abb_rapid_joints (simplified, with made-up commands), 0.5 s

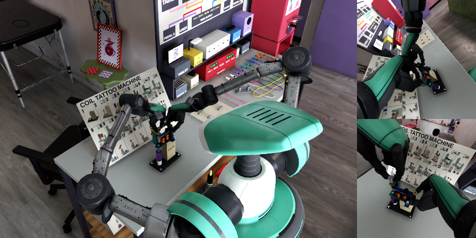R joints -15 130 16 128 86 -19 76, 465 -150 1061, 2 43 -90, 100 4 4, 3, tips 15 34 124, 16 60 125, 6 45 63, -10 42 56, -22 42 51. L joints 97 25 -75 90 104 -69 -18, 463 -73 1114, -1 -4 -100, -11 99 -4, 3, tips 15 -34 124, 16 -60 125, 7 -45 62, -10 -42 56, -22 -42 51. Torso joints 278. Base. Camera -223 566 1950, 51 -56 -65, -74 -67 0
T_ROB_R: MoveAbsJ [-14.8,130.3,16.1,128.5,85.6,-19.0,76.3], v10, fine, tool0;
T_ROB_R: g_MoveTo 3.0;
T_ROB_R: Set_thumb [15.0,34.5,123.9];
T_ROB_R: Set_index [15.5,59.6,125.4];
T_ROB_R: Set_middle [6.4,45.2,63.0];
T_ROB_R: Set_ring [-10.5,42.4,56.0];
T_ROB_R: Set_little [-21.9,41.9,51.0];
T_ROB_L: MoveAbsJ [96.9,24.5,-74.9,90.3,104.0,-68.7,-17.8], v10, fine, tool0;
T_ROB_L: g_MoveTo 3.4;
T_ROB_L: Set_thumb [15.0,-34.4,124.1];
T_ROB_L: Set_index [15.9,-60.4,125.2];
T_ROB_L: Set_middle [6.9,-45.2,62.2];
T_ROB_L: Set_ring [-10.0,-42.2,56.0];
T_ROB_L: Set_little [-21.9,-41.8,50.6];
Set_torso [278.4];
Set_base [0.0,0.0,0.0];

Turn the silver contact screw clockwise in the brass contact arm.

T_ROB_R: MoveAbsJ [-14.6,130.2,15.9,128.6,85.7,-19.1,76.1], v10, fine, tool0;
T_ROB_R: g_MoveTo 0.0;
T_ROB_R: Set_thumb [17.2,52.9,116.8];
T_ROB_R: Set_index [18.9,39.5,117.4];
T_ROB_R: Set_middle [6.3,44.9,63.4];
T_ROB_R: Set_ring [-10.6,42.4,55.7];
T_ROB_R: Set_little [-21.5,41.9,50.8];
T_ROB_L: MoveAbsJ [97.1,24.0,-74.9,89.9,103.9,-68.7,-17.5], v10, fine, tool0;
T_ROB_L: g_MoveTo 0.0;
T_ROB_L: Set_thumb [15.8,-42.1,121.4];
T_ROB_L: Set_index [16.8,-52.3,122.5];
T_ROB_L: Set_middle [6.9,-45.2,62.1];
T_ROB_L: Set_ring [-10.5,-41.7,56.7];
T_ROB_L: Set_little [-21.6,-41.8,50.5];
Set_base [0.1,0.0,0.0];
